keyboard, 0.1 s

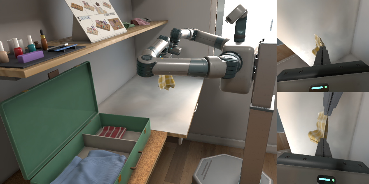R 193 455 1617, -26 95 16, -81 -30 50, 2. L 132 456 1519, -6 88 47, -82 -31 49, 2. Base. Camera 738, -2 38 93, 100 7 0

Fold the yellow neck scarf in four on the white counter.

R> x1 L> x2
